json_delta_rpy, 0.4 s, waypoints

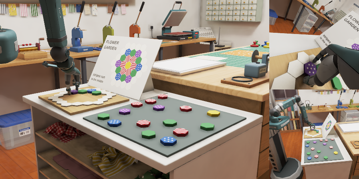R 392 447 32, 0 11 -99, 69 72 8, 33, tips 15 13 125, 15 79 125, 7 44 70. Base. Camera 137 -961 399, 36 90 -25, 92 -38 -1

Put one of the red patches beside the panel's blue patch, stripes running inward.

{"arm": {"position": {"x": -1.2, "y": -3.4, "z": 18.9}, "rotation": {"roll": -0.1, "pitch": -0.1, "yaw": -0.1}, "thumb": {"thumb_x": 0.2, "thumb_y": -0.3, "thumb_z": 0.0}, "index": {"index_x": 0.0, "index_y": -0.1, "index_z": 0.0}, "middle": {"middle_x": 0.0, "middle_y": -0.2, "middle_z": 3.5}}, "base": {"forward": 0.1, "left": 0.0, "turn_left": 0.0}}
